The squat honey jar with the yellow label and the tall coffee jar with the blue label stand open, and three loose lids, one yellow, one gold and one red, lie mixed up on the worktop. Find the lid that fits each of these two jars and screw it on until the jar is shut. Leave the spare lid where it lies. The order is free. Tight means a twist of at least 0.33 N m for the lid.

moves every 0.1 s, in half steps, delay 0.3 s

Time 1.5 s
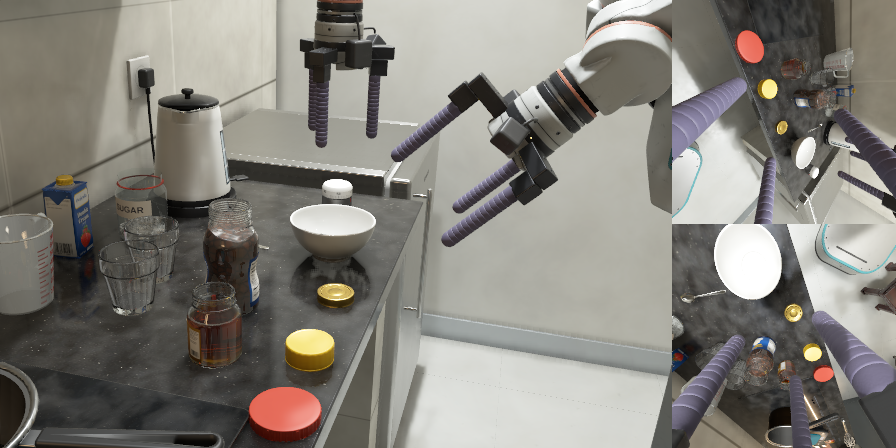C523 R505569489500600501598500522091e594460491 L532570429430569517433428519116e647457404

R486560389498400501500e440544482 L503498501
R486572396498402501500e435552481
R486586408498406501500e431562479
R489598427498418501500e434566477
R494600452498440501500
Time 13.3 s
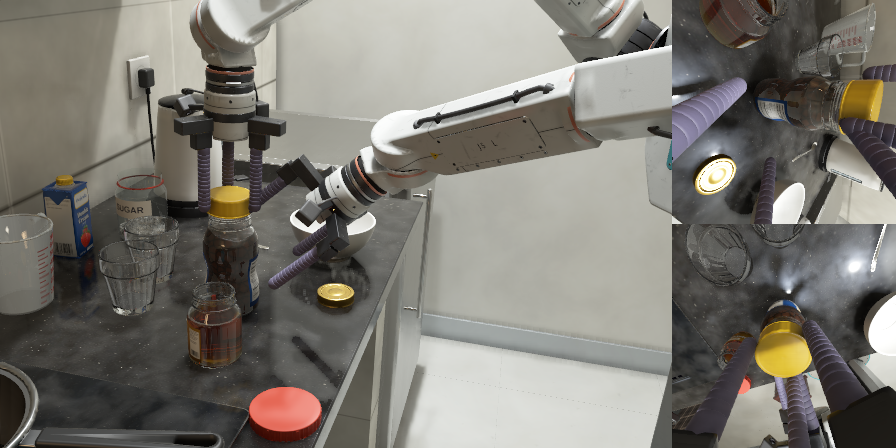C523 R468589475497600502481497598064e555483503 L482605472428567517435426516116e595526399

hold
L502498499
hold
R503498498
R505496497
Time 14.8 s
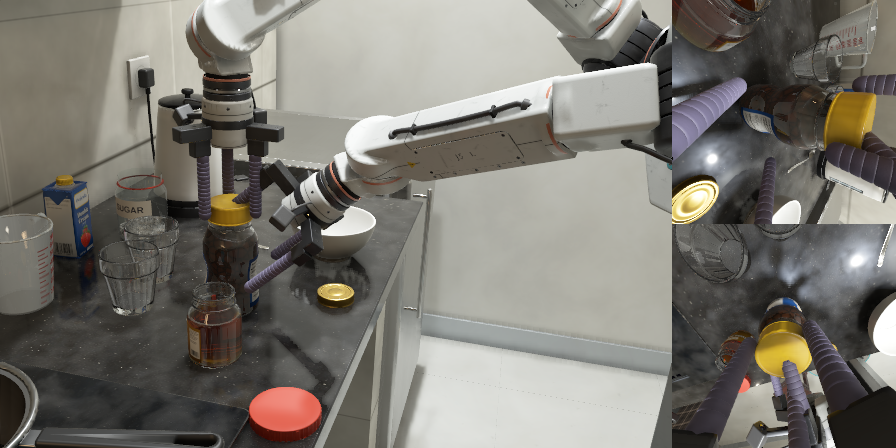C523 R469592474500600500481500598064e553485504 L473608474428567517435426516116e593531405

R503514498500538500500 L500500500500500500460
R503514498500562500500 L500500500500500500460
R503514498500582500500 L500500500500500500460
R503514498500590500500e505514462 L500500500500500500460
R503514498500592500500e505516462
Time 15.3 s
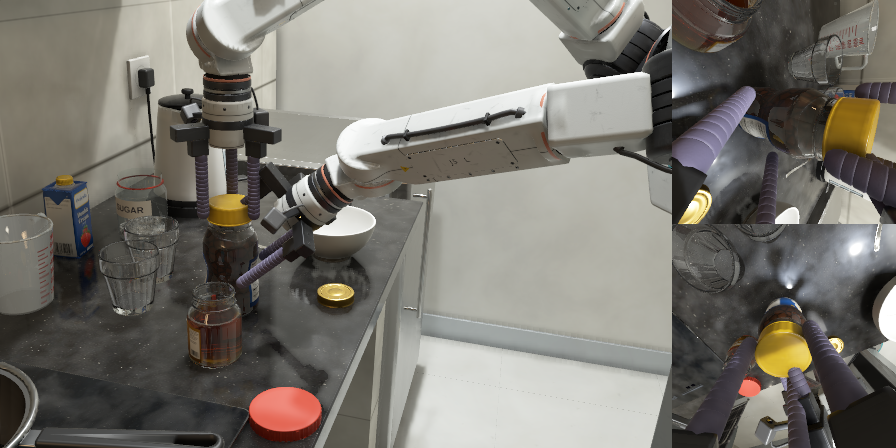C523 R469592474500600500501500600064e554486501 L471609474428567517435426516092e593534408

R503514498500592500500e504518465
R503514498500590500500e504518467
R503514498500590500500e505518469
R503514498500592500500e504518472
R503514498500592500500e504520472
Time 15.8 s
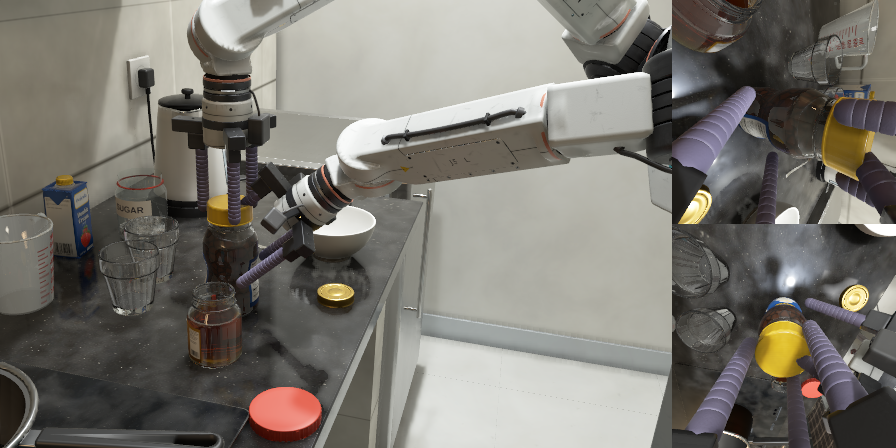C523 R469592474500600500575500566064e556487493 L471609474428567517435426516092e592534408

R503514498500590500500e502520473
R503514498500590500500e502522473
R504514500500588500500
R504514500501588502500
R503514501500588500500e503526470
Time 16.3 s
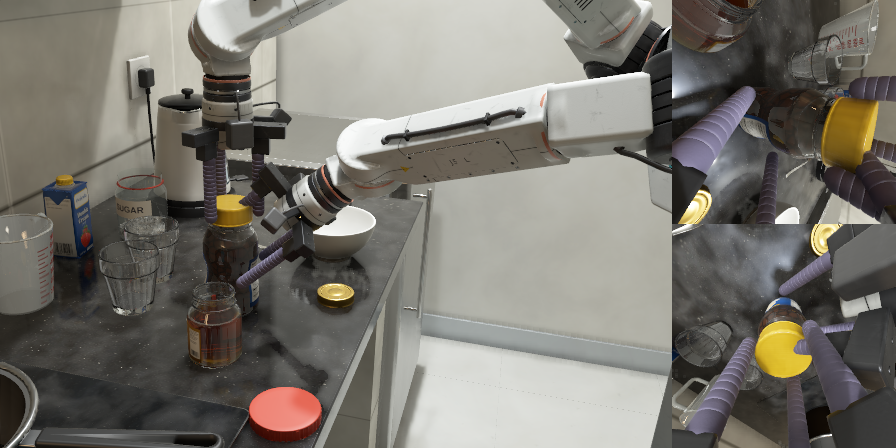C523 R469592474500600500600500496064e558489486 L471609474428567517435426516092e592534408

R504514500500588500500e504528467
R504514500501586502500
R504514500500584500500
R504514500500584500500
R504514500500586500500e499522482
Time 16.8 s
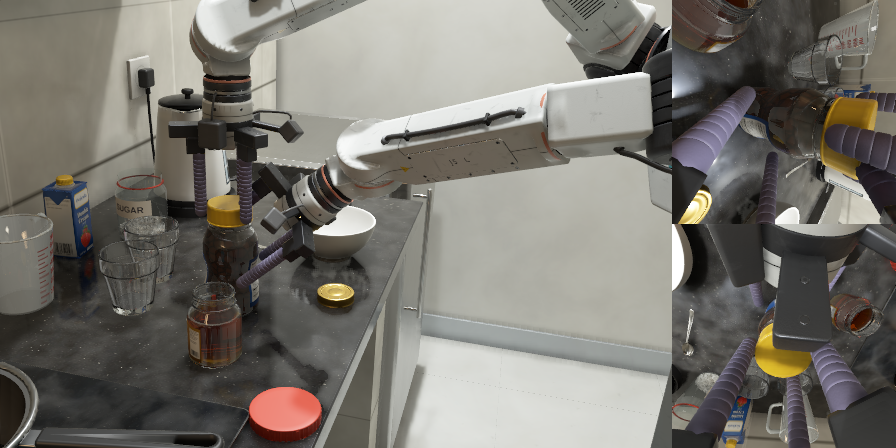C523 R469593474500600500558500419064e561493480 L471609474428567517435426516092e592534408

R504514500500584500500e499524479
R504514500500584500500
R504514500500586500500
R504514500500584500500
R504514500500584500500e498524485
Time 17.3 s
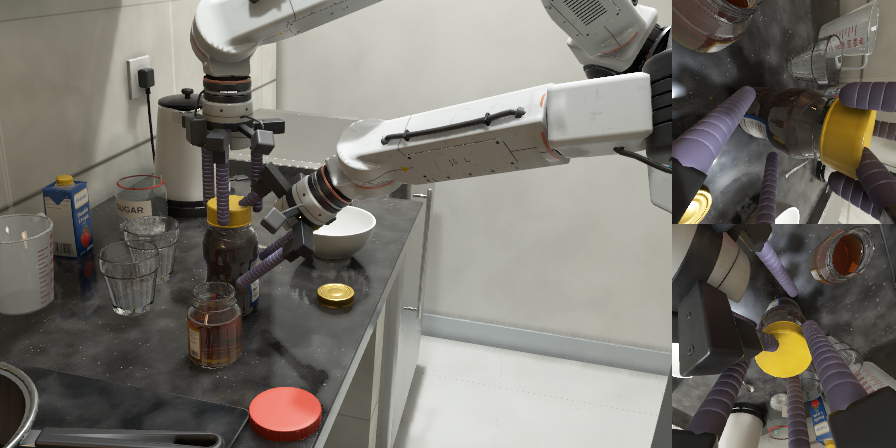C523 R469593474500600500484500401064e562495476 L471609474428567517435426516092e592534408

R504514500500584500500
R504514500500584500500
R504514500500580500500
R504514500500570500500
R504514500500556500500
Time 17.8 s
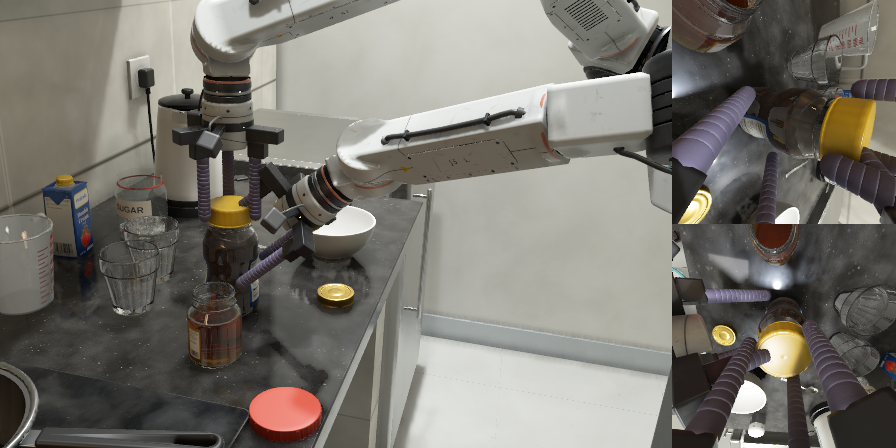C523 R469593474500600500419500442064e562498474 L471609474428567518435426516092e593534408

R504514500500540500500
R504514500500522500500
hold
hold
R506508499500506500500
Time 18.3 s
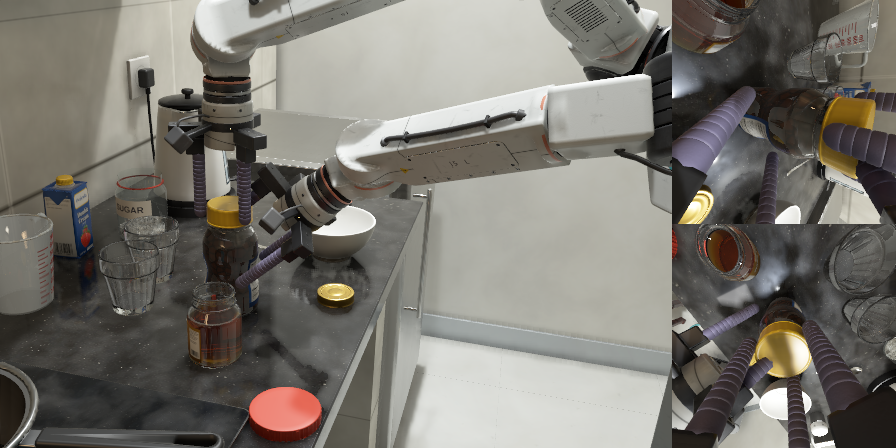C523 R468593474500600500401500485064e563498473 L471609474428567520435426517092e593534407

R506502499500502500513e494500506 L502500499500492500524
R506498499500500500500e494496509 L500496500
R504496500
L503494498
hold
hold
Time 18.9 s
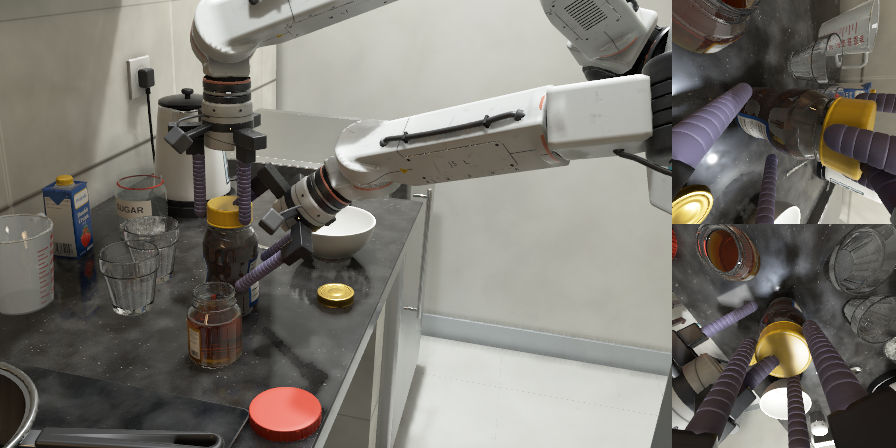C523 R468593474500600500401500484065e563497474 L471609474428567518435426516114e593534408

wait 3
R504498500
hold
L506496499
hold
hold
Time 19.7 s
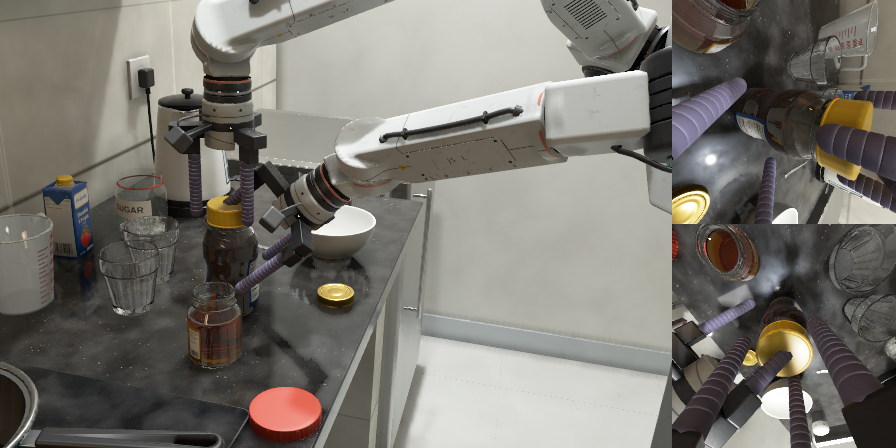C523 R469593474500600500401500485077e563497474 L471609474428567517435426515116e593534408

hold
R503490501 L519492496
R503482501500496500500 L539484491
R503472498500486500500 L561476482
R506466499500476500500 L578474474499498498471
R517460501500456500500e504470521 L590482455500496496500
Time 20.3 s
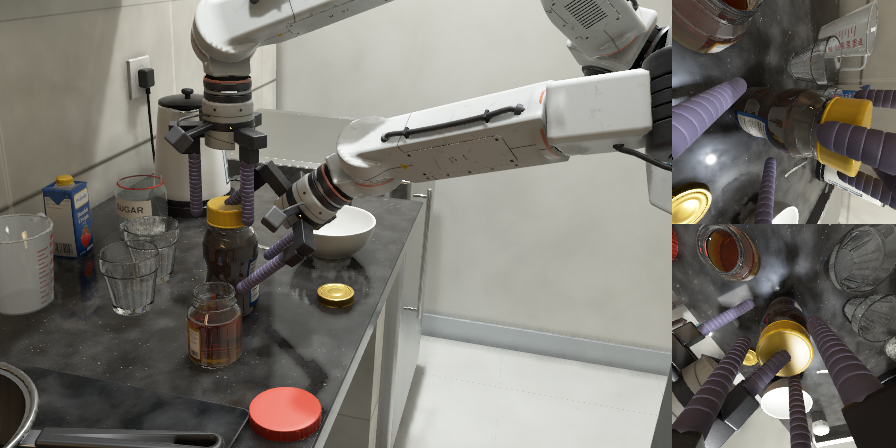C523 R469593474500600500401500485077e563496474 L471608474428567517435426515116e593532406

R532458506500430500500e509442546 L598496434500492493500
R546474510500416500500e512428565 L594510420499490491500
R558496511500414500500e509432576 L581520418499490491500
R563510511500414500507e509442576 L568526419499490491500
R560514510500414500500e512456558 L559526424498490492500
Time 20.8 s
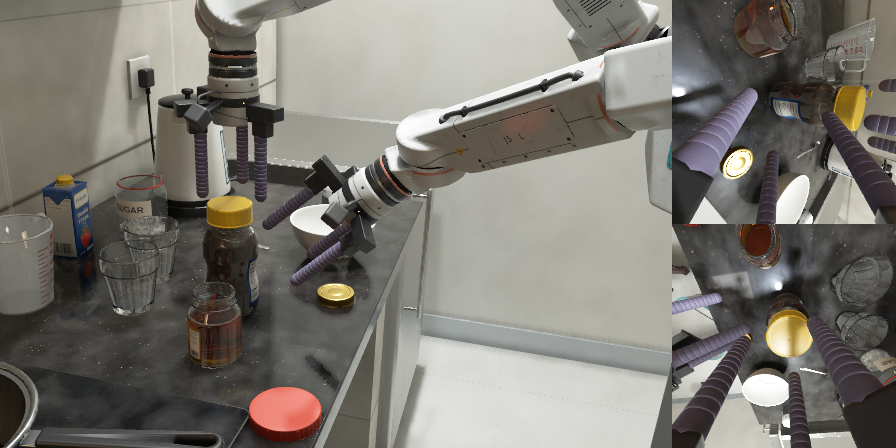C523 R472584475500600500413500451077e566487479 L493604463429568515433427513087e600520388

R560514510500416500500 L555522432498490492500
R563518511502416499500 L545518447498492492500
R561522512502414499500 L531512462499494494500
R558528514500412500500 L519506477500496496500
R555538513499408498500 L510502489
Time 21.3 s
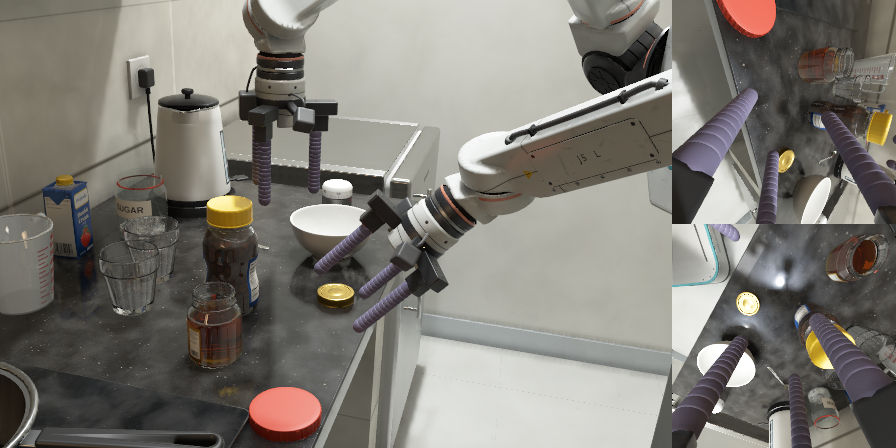C523 R487586478499600500476500403084e571471497 L511610443432573508427432508087e611516372

R548548510501406497500
R542558507502402499500
R535566507500398500500
R524564504500398500500
R514558503500408500500
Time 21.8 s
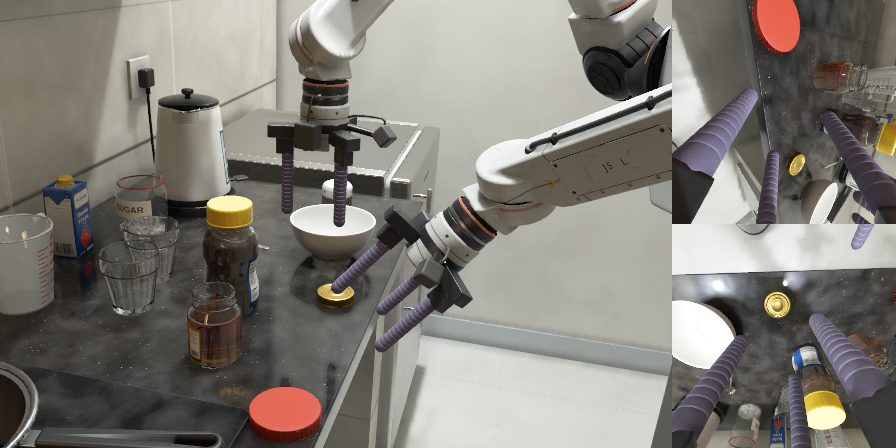C523 R502595481500600500558500419084e571466509 L516611437435575505425434506087e614515369

R508548502500426500500 L503498501
R505536501500448500500
R503524498500472500500
R504514500500490500500
hold
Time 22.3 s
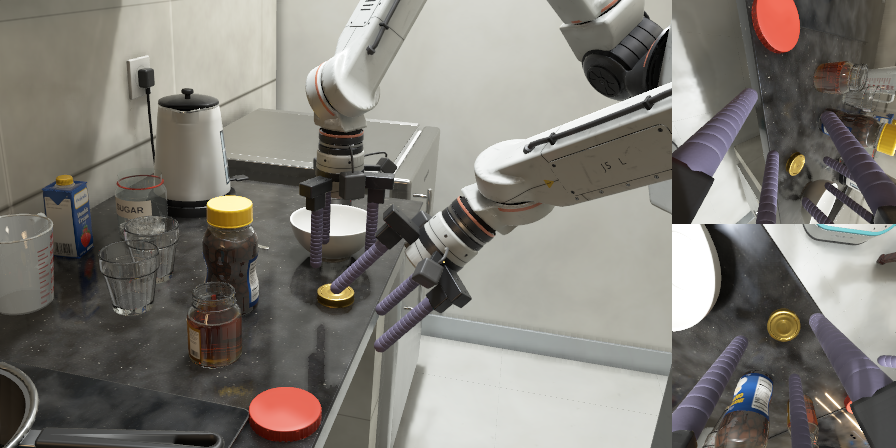C523 R507612482500600500600500493084e560473520 L515612437435576505425434506087e613515369

R503500501
R502498499
hold
hold
R503508501
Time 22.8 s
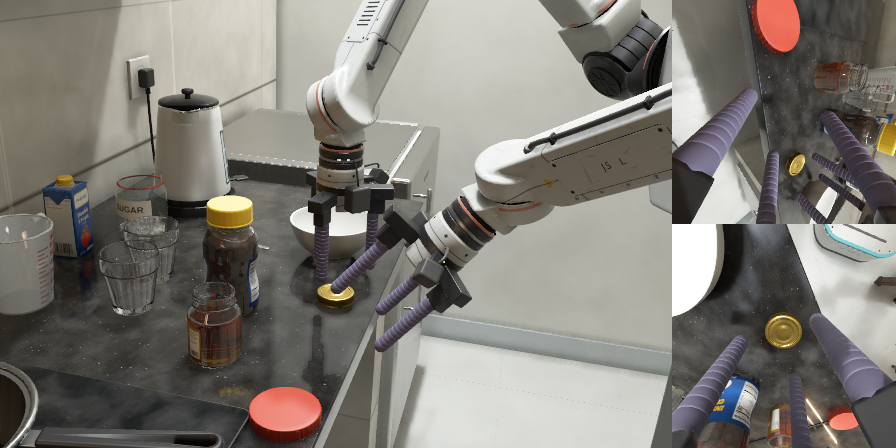C523 R508616482500600500600500506084e557476521 L515612437435576505425434506087e613515369

R503522501
R503536501
R503544501
R503540501
R502526499
R502512499
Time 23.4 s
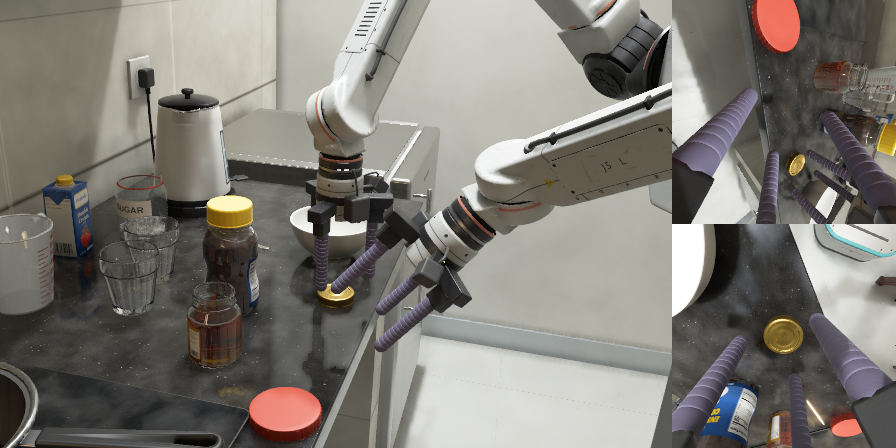C523 R508621482501600500600499506084e555479519 L515612437435576505425434506087e613515369

hold
hold
R503496501501498502460
R503496501501498502460
R502498499500500500460
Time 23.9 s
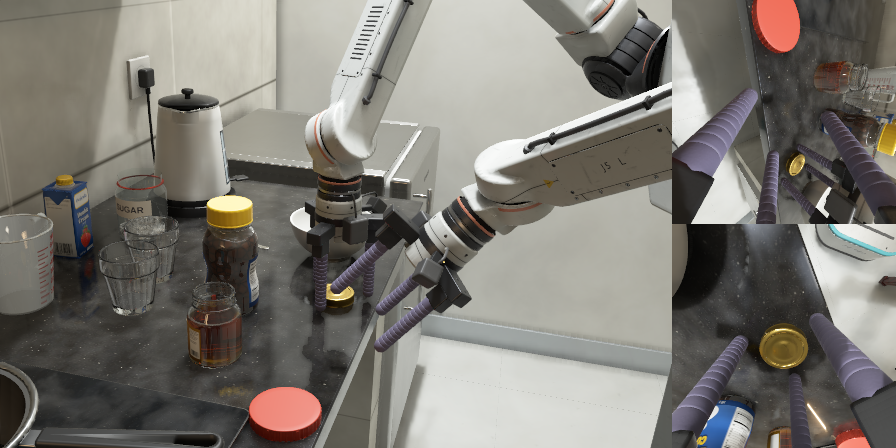C523 R508628482500600500600500506084e551483517 L515612437435576505425434506087e613515369

R502498499500500500460
R503498501500500500490
R504498500500500500490
R504498500500500500490
hold
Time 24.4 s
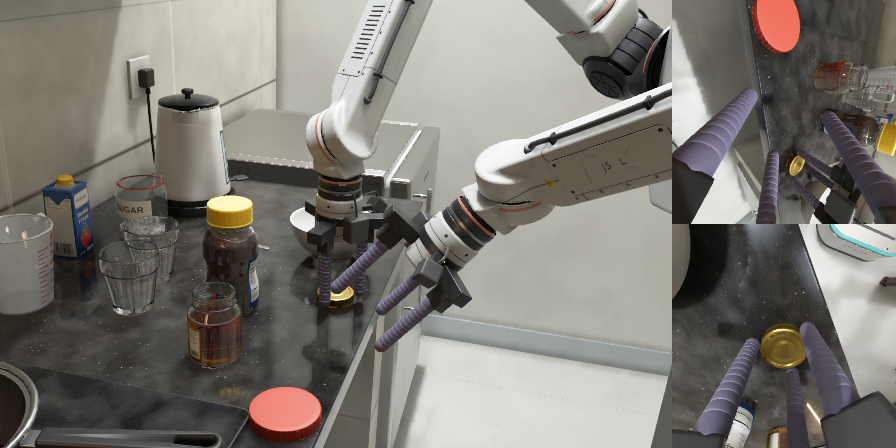C523 R508628482500600500600500506057e552483517 L515612437435576505425434506087e613515369

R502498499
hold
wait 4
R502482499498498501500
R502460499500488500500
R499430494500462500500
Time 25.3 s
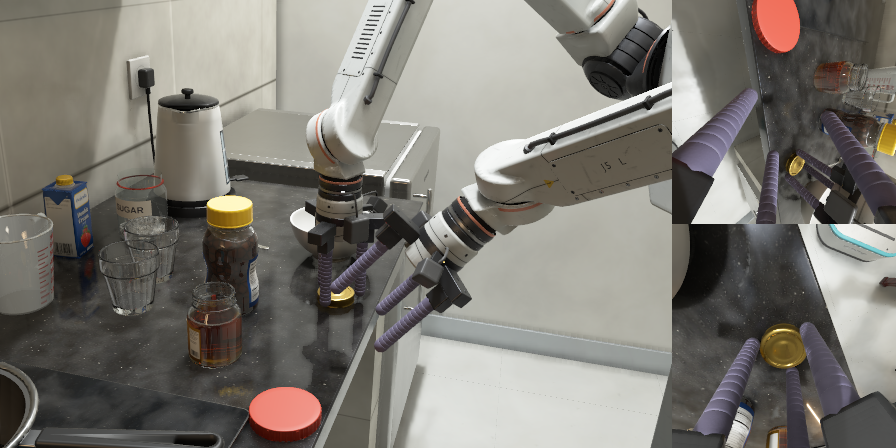C523 R508628482500600500600500507057e552482517 L515612437435576505425434506087e613515369

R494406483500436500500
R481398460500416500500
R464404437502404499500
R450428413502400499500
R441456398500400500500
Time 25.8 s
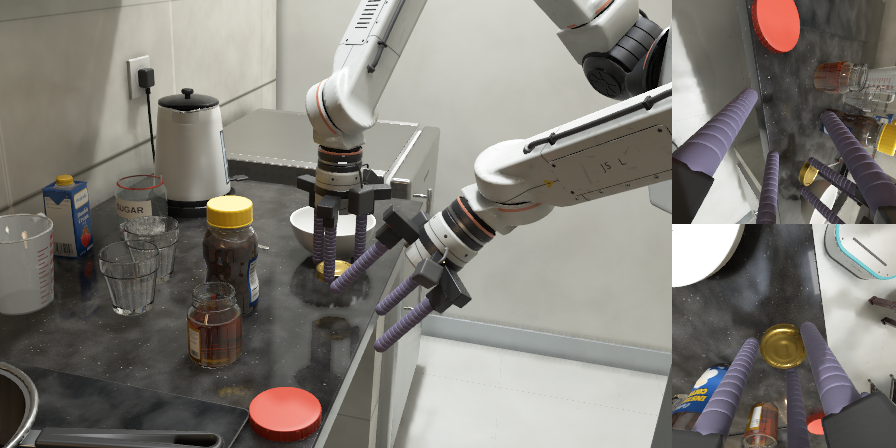C523 R507614481500600500594501534058e556477525 L515612437435576505425434506087e613515369

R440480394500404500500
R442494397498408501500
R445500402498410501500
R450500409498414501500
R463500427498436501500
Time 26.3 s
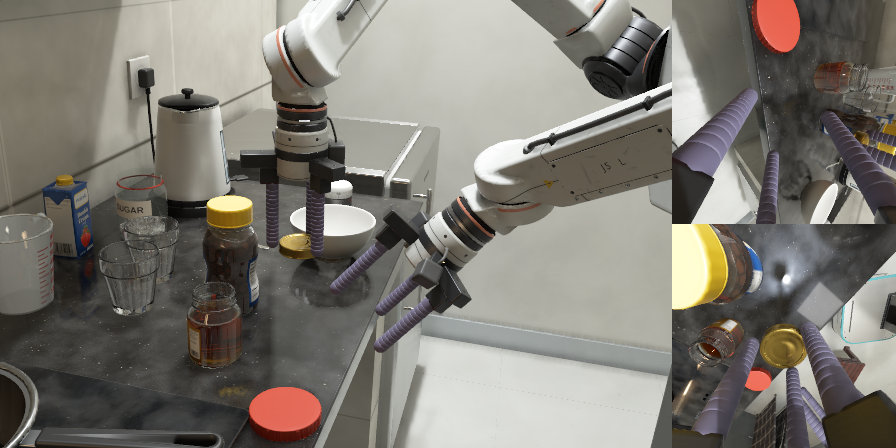C523 R493598458501600501529499596059e547487525 L515612437435576505425435506087e613515369

R476502449498464504500
R490500471498484504500
R500498488498496501500
hold
R503500501
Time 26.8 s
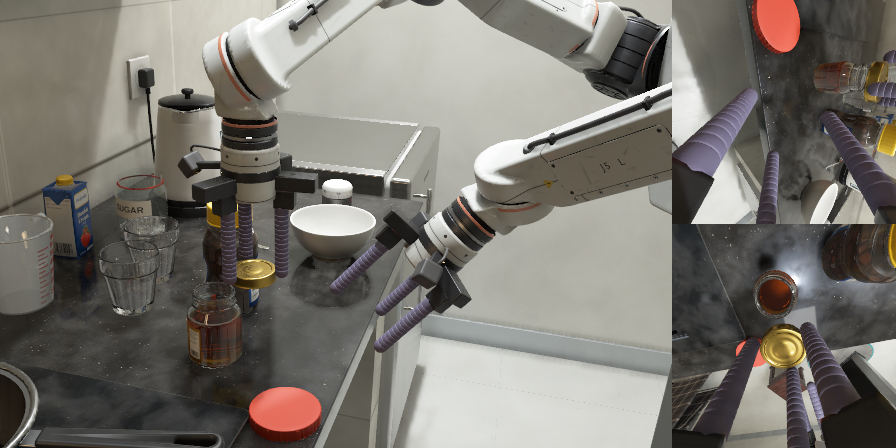C523 R480598437500600501465500594057e540504510 L515612437435576505425435506087e613515369

hold
hold
R491502505502500503500 L498498501
R478508513504500507500 L492498502
R470512516505500511500 L485498502e491514505
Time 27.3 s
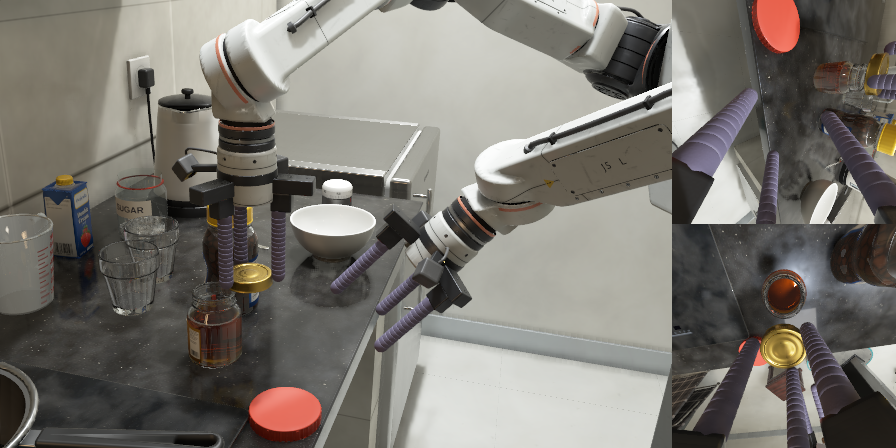C523 R480598435500600500463500593057e540505509 L515612437435576505425434506087e614515369

R470514516506500513500 L478500502
R475514513506500513500 L471500502
R479512512506500513500 L464500503
R485508509 L458502504
R488506507502500503500 L455502504
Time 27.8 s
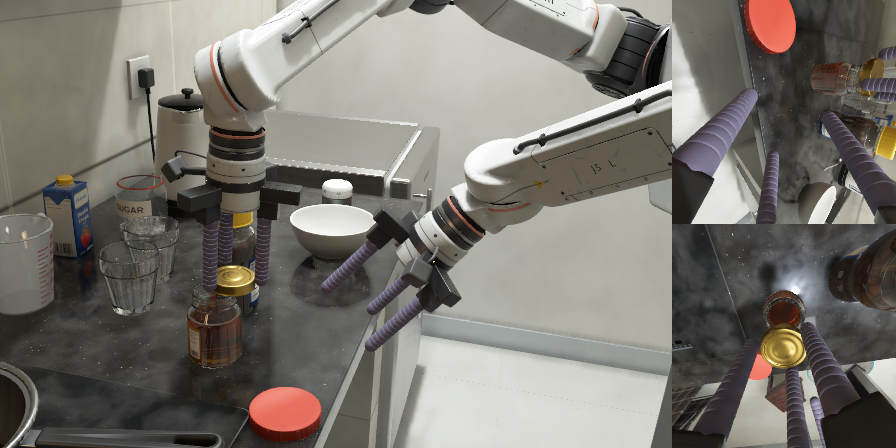C523 R473601438493600503463495593057e540507507 L512612437435576505425435506087e612516370

R491504505 L454504505
R496502505 L454504505
R498498504 L454506505
R498498504 L455508504
R498500501499500498500 L457508503
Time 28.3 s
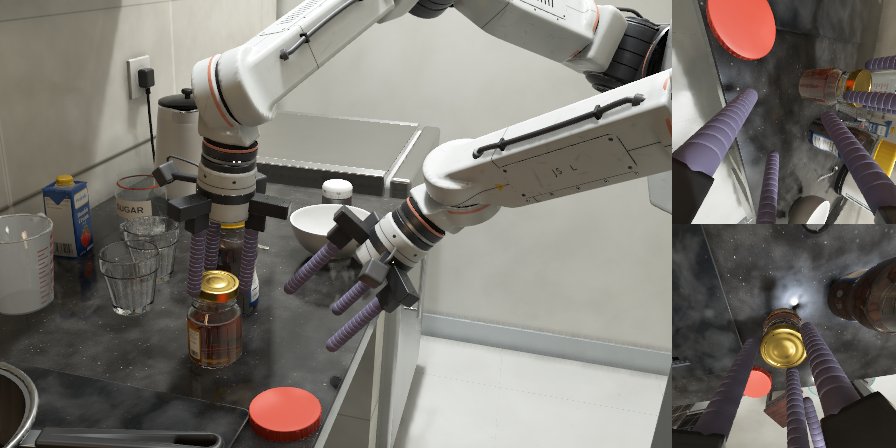C523 R468604440487599506464490593057e540508506 L499613438435576505425435506087e607520377

R501502502497500495500 L462508502
R503504501495500491500 L469504503
R504506500494500487500 L478504502
R506508499494500487500 L485502502
R504508500494500490500 L490500499
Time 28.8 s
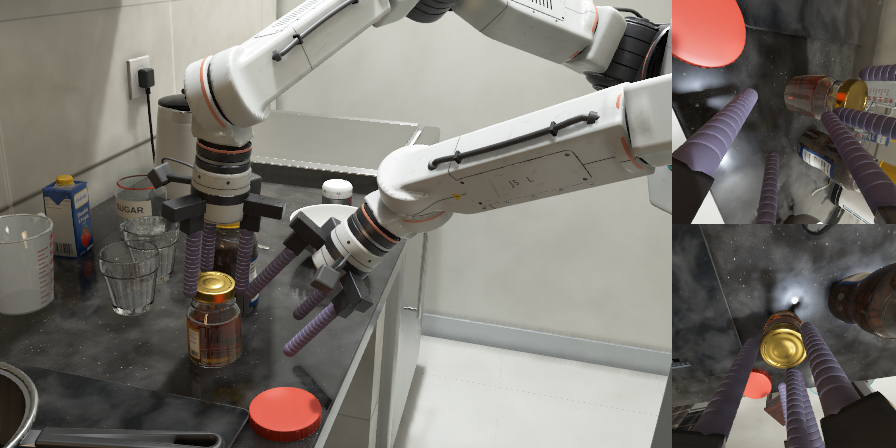C523 R467604441489599505464491593057e539510506 L488616439435576505424435506087e601526384

R506506499497500495500
hold
R510506497 L503498498
hold
hold
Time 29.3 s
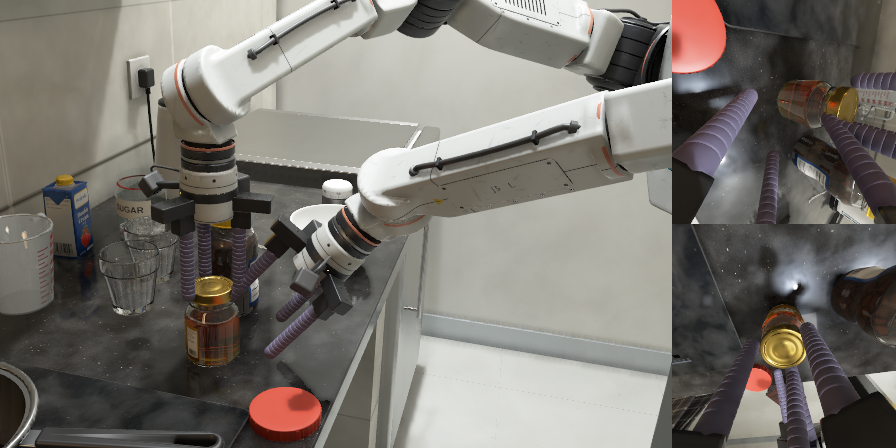C523 R467606441499600500463500593057e537515507 L482617440435576505425435506087e599528387

hold
L500500500
R508508498 L483506503
R508512498 L465510505
R508514498 L463510504
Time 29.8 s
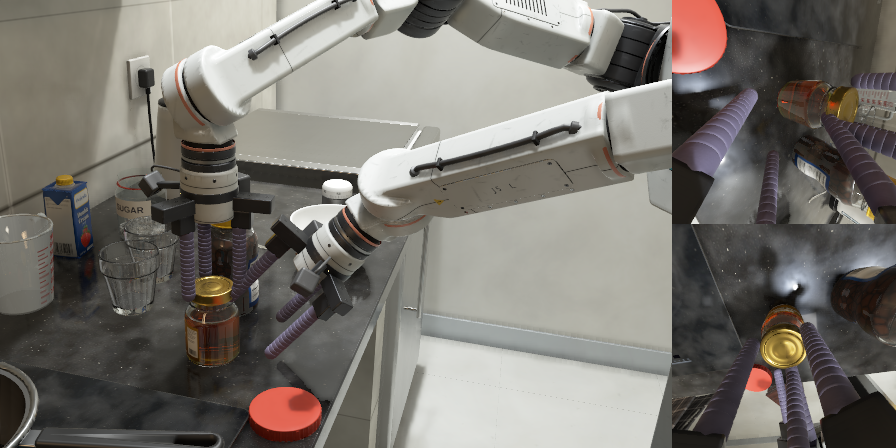C523 R467606441499600500463500593057e537515507 L482617440435576505425434506087e599528387

R508516498 L469508503
R508518498 L479506501
R508518498502502499500 L490504499500498500482
R508518498502516499500 L496500498
R508518498501536497500 L499500498
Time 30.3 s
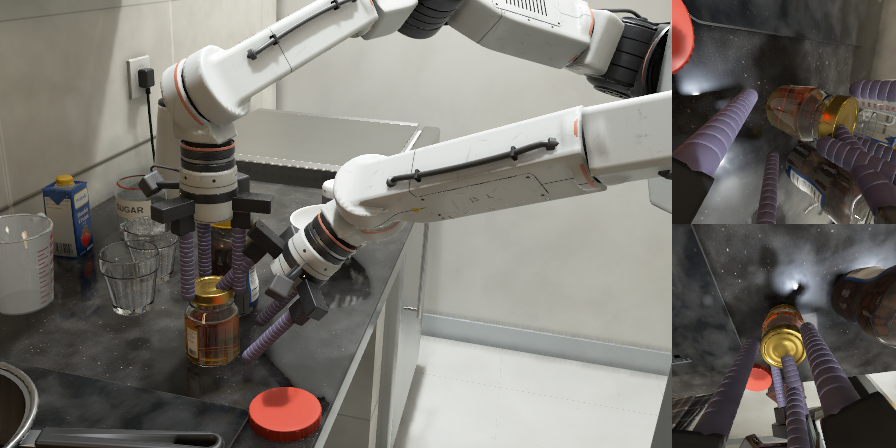C523 R467606441499600500463500593057e537515507 L474620441435576505425435506087e596534394

R508520498501560497500 L502500499
R508520498502578499500
R508520498502588499500
R508520498501592497500
R506520499499592498500e502510480
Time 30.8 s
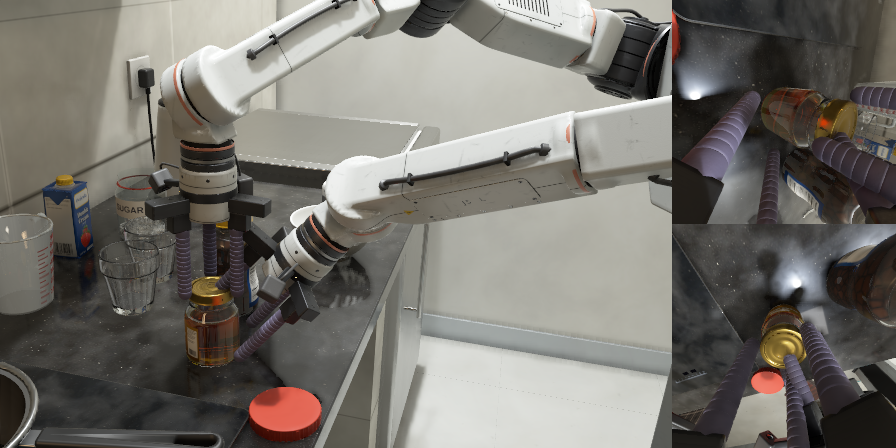C523 R467606441499600500489500599057e538514505 L472620441435576505425435505079e595536396

R506520499499590498500e500512481
R506520499499590498500e504510479
R506520499499592498500e505508478
R506520499499592498500e504510479
R506520499499592498500
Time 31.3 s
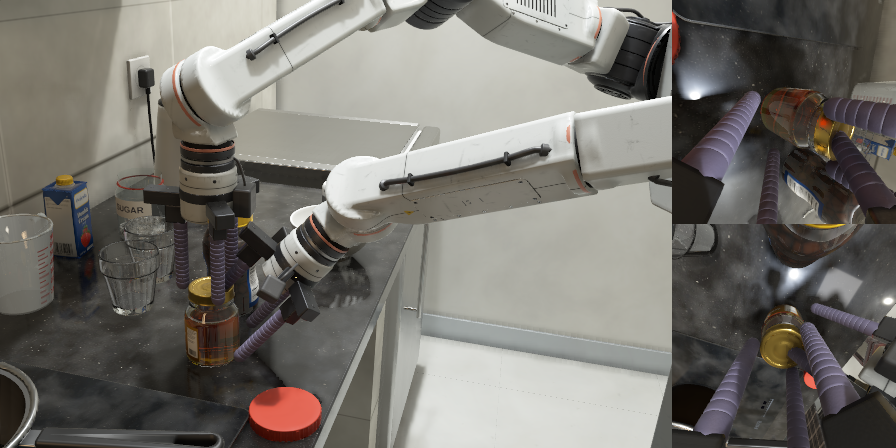C523 R467606441499600500567500575057e540512501 L472620441435576505425435505079e595536396

R506520499497592499500
R506520499498592501500
R506520499498590501500 L502500499500500500500
R506520499498592501500
R506520499498592501500
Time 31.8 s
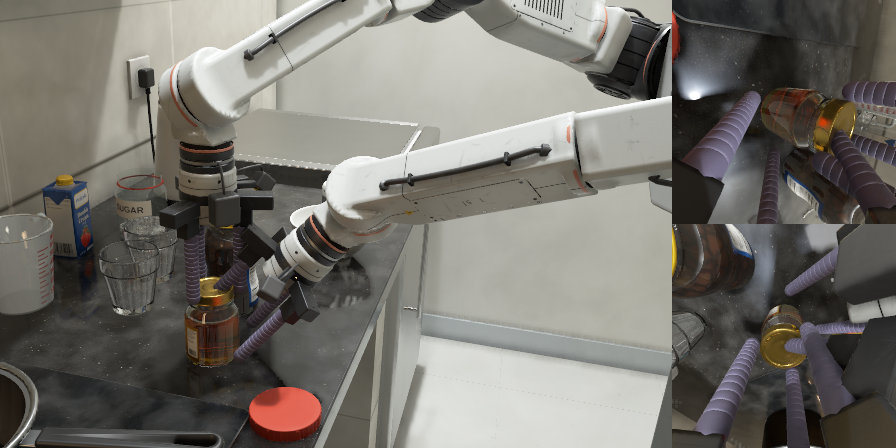C523 R467606441500600501600500498057e542510496 L472620441435576505425434505079e595536396

R506520499498592501500
R506520499498592501500
R506520499498592501500
R506520499498592501500
R506520499499592503500
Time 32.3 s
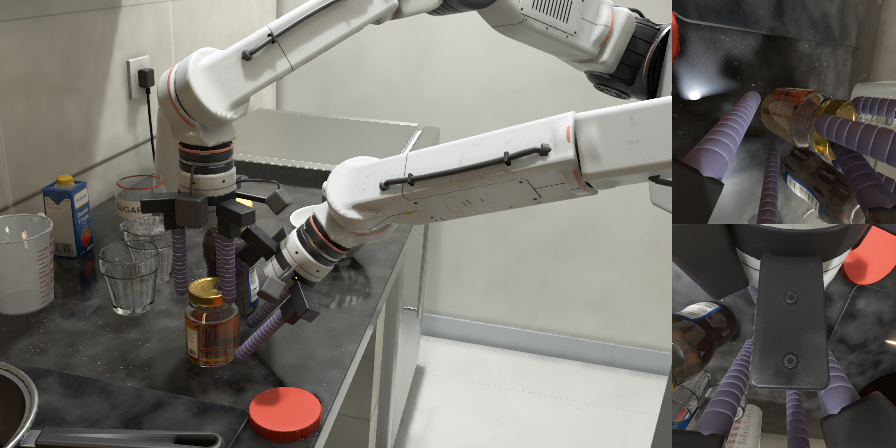C523 R467606441500600501564500423057e545508491 L472620441435575505425434505079e595536396

R506520499499590503500
R506520499501588502500
R506520499500588500500
R506520499501588502500
R506520499501588502500
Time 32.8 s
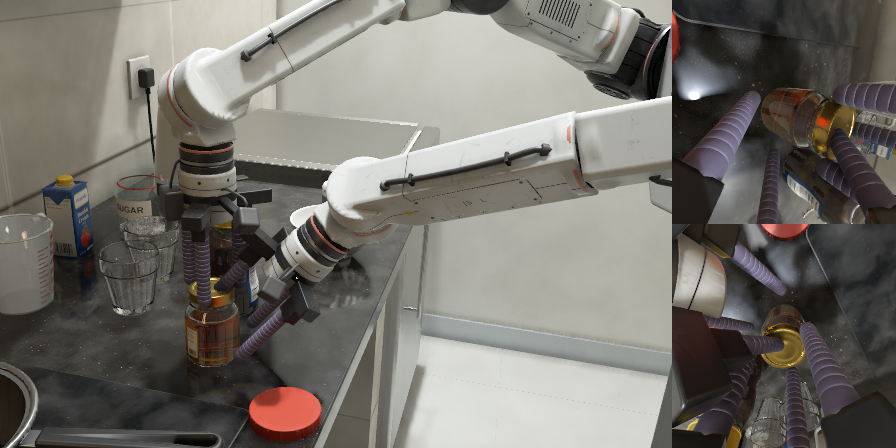C523 R467606441500600500485500401057e548508486 L472620441434575505425434505079e596536396

R506520499501582502500
R506520499501576502500
R506520499501562502500
R506518499501546502500
R505518497501528502500
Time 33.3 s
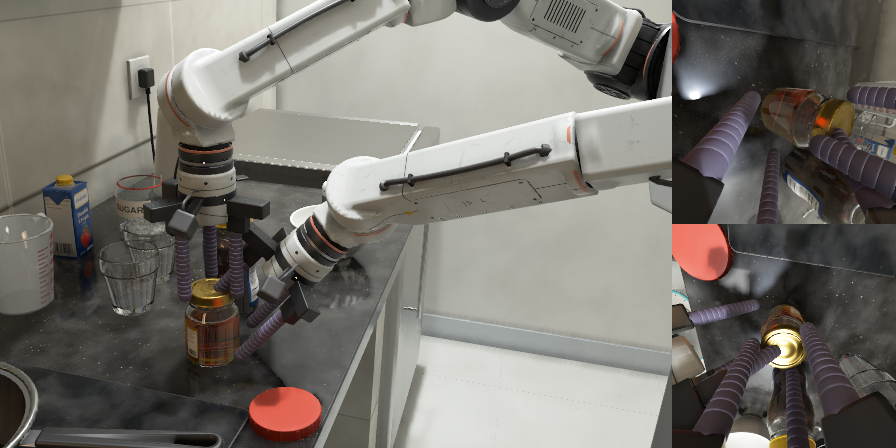C523 R467607441500600500419500442057e550508483 L472620441435576505425434505079e596536396

hold
hold
hold
R505510497501502502500
R505504497501498502513 L498500497500496500514
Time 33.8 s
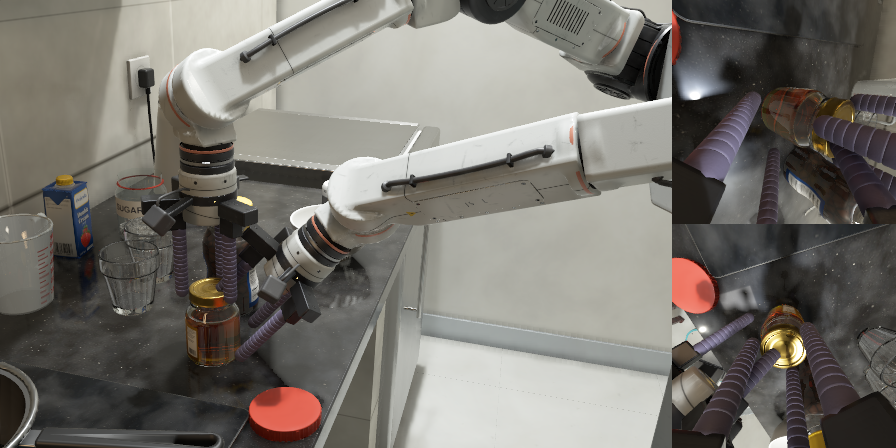C523 R467607441500600500404500470057e551509481 L473620441435575506425434506077e596536395

R505500497501496502500 L498498497
R506498499 L499496498
hold
hold
R504494502500500500500 L504496500
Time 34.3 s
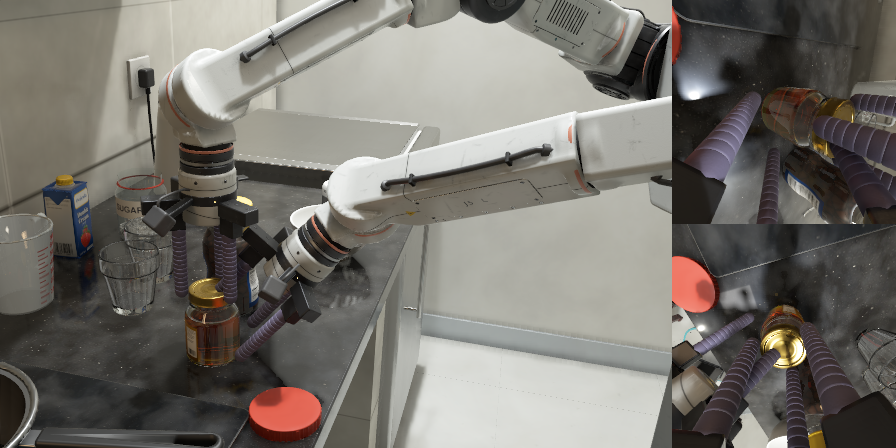C523 R467607441500600500405500468062e551508481 L472620441434575505425434505077e596536395

R503496501
hold
hold
hold
hold
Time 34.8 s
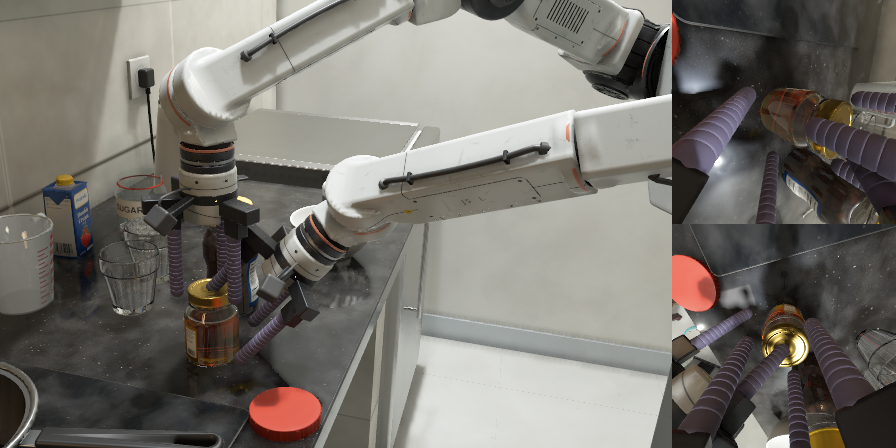C523 R467606441500600500405500468070e551507481 L472620441435576505425434505091e596535395

hold
R504498500
hold
hold
R505496501
